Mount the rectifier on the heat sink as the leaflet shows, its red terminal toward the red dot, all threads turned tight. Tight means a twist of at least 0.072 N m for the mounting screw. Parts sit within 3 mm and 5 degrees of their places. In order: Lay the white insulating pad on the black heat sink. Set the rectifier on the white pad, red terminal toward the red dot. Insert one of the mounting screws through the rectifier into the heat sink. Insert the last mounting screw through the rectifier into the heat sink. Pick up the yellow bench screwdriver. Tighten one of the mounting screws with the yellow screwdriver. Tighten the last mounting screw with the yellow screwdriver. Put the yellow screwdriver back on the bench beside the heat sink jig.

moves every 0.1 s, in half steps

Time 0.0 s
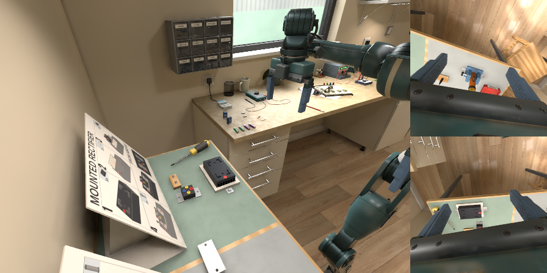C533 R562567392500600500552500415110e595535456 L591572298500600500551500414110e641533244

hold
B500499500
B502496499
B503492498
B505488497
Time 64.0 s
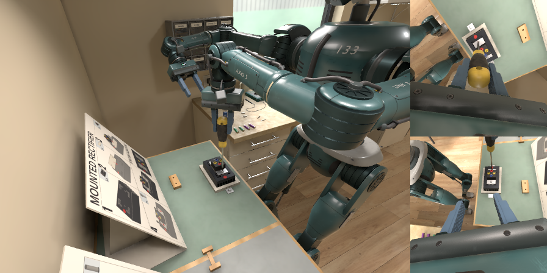C533 R493569433544569442421500439053e527530512 L515582381499600500407499536032e554538317

Re500502500 L498500500500392500500e500496502
L498498500500392500500
L500498500500392500500
L500500500500392500500
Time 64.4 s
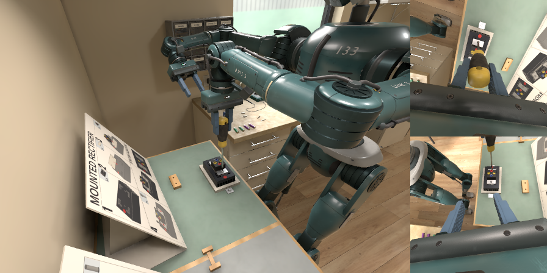C533 R493570433544569442421500439053e527530512 L514582381500600499411500455032e553538318

L500500500500392500500e502496498
L500500498500392502500
L500500498500390502500
L500500500500390500500
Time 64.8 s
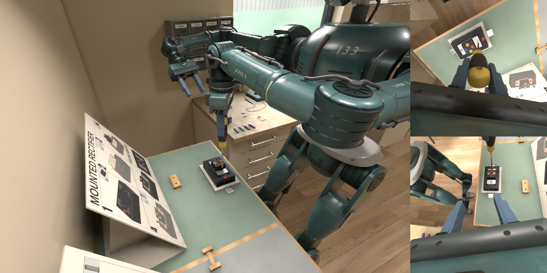C533 R493569433544569442421500439053e527530512 L514582381500600499484499401032e553537318

L500498500500392500500e502496498
L500500500500392500500
L500500498500392500500
L502500498502392500500e502496498
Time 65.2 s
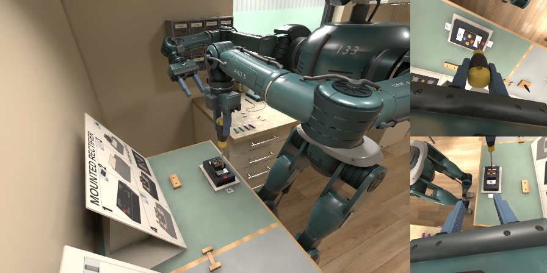C533 R493570433544569443421500439053e527530512 L514582381501600500561499421032e553537318

Re500506500 L502500500500396502500
L500504500500420502500
L500512500500458500500
L500514500500522498500
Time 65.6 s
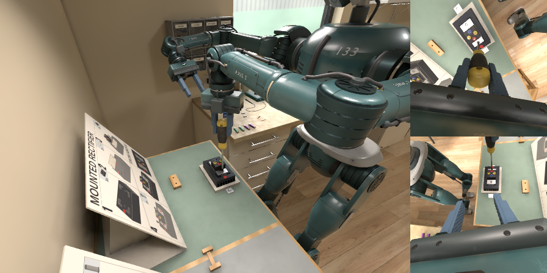C533 R493569433544569442421500439053e527530512 L515583381501600500591499458032e554536317

L500504500500576500500
L500504500500600500500
L498504500500606500500
L498504500500606500500
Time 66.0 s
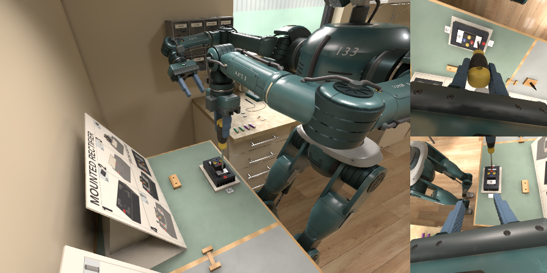C533 R493570433544569442421500439053e527530512 L514583381501600500536500407032e554538317

L500504500500606500500
L500504500500606500500
L500504502498606500500e500500500
L500504502498606500500
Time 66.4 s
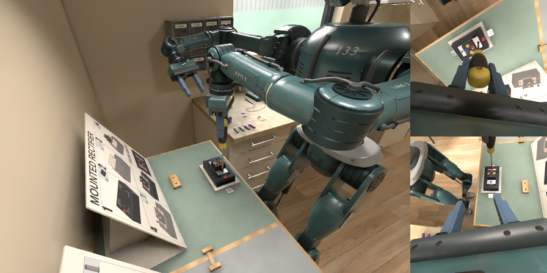C533 R493569433544569442421500439053e527530512 L515583381500600499459499409032e554538318

L500504500500608500500
L500504500500606500500
Re500500498 L500504500498604500500e500496500
L500504500498606500500
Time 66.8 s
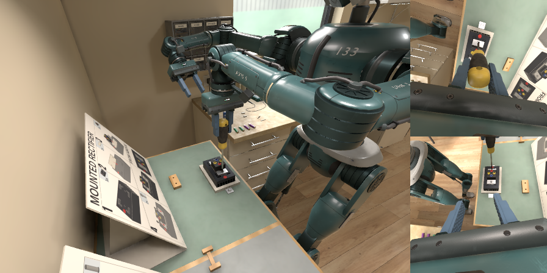C533 R493570433544569442421500439053e527530512 L515583382499600500406499466032e554538318

L500504500500606500500
L500504500500608500500
L500504500500606500500e500496500
L500504500500606500500
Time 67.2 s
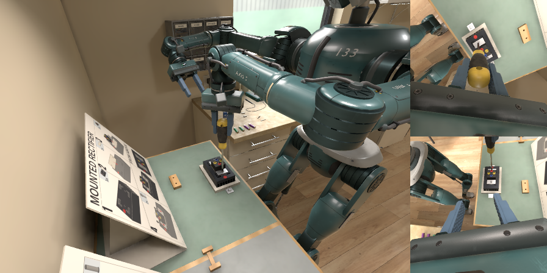C533 R493570433544569442421500439053e527530512 L515583382500600500410500544032e554538317

L500504500500606500500
L500504500500606500500
L500504500500606500500
L500504498500606500500e501502496
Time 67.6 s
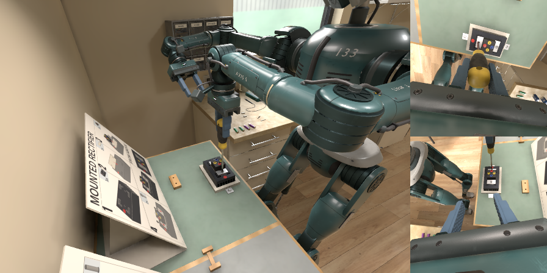C533 R493569433544569442421500439053e527530512 L515583381500600500470500595032e554539317

Re500504502 L500504498500604500500
L500504498500606500500
L500504500500598500500e502500498
L500504500500560500500
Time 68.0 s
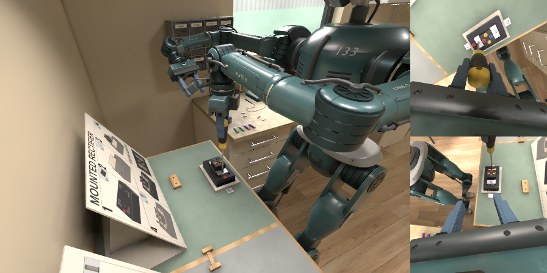C533 R493570433544569442421500439053e527530512 L515583381500600501536499593032e554538317

hold
hold
hold
L500496500500492500500
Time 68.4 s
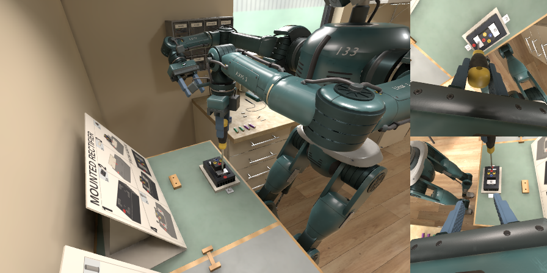C533 R493569433544569442421500439053e527530512 L515583381500600501544499590032e554538317

L500490500500478500500
L500490500500444500500
L500494500500410502500
L500498500500394502500e500494500
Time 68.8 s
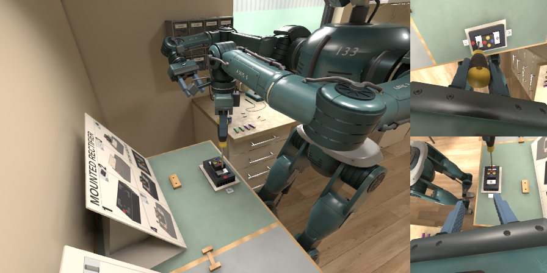C533 R493569433544569442421500439053e527530512 L515582381499600501495499600032e554538317

L500500502500392500500
L498500502500392500500
L498498500500392500500
L500498500500390500500e502494498
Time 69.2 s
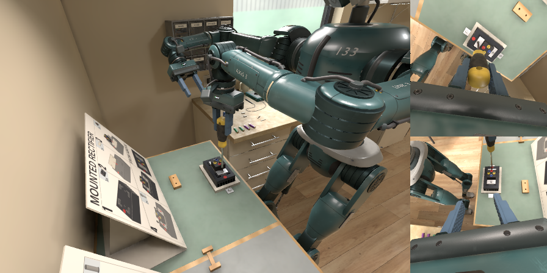C533 R493569433544569442421500439053e527530512 L515582381499600500429500571032e554538317

L500500500500392500500
L498500500500392502500
L498500500500392502500
L500498500500392500500e502494498
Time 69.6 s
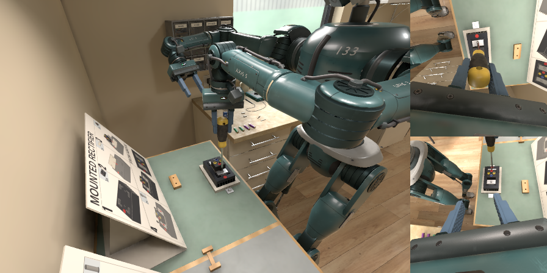C533 R493570433544569442421500439053e527530512 L514582381499600499400499495032e554537318

L500500500502392500500
L500500500500392500500
L500500498500392500500
L500498500500390500500e500492502
